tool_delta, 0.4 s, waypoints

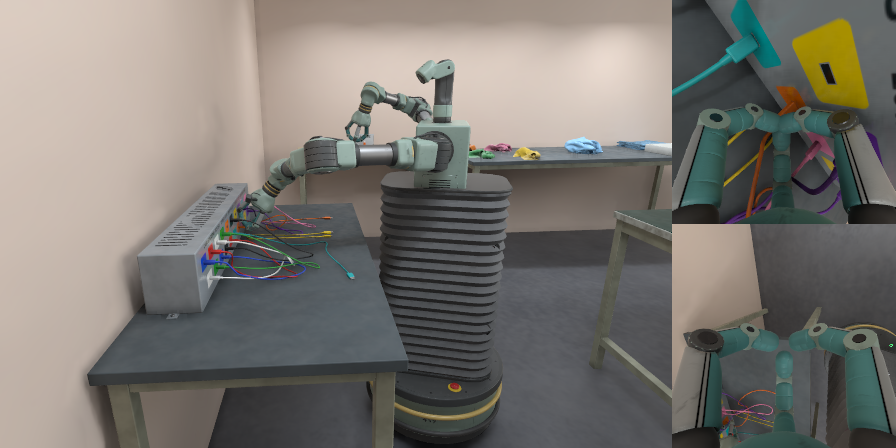R 80 218 1997, -32 92 21, 77 38 -52, 13, tips 0 -14 132, 12 7 132, -13 8 133. L -325 435 1383, -62 79 -2, -78 -62 -4, 0, tips 0 1 131, 7 -7 131, -7 -7 132. Base. Camera 487, 0 30 95, 100 2 0

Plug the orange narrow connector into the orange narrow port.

R498498502500500500499t500500500i500500500m500500500 L501498501499500500518t500485484i477517477m524516475 B500500500
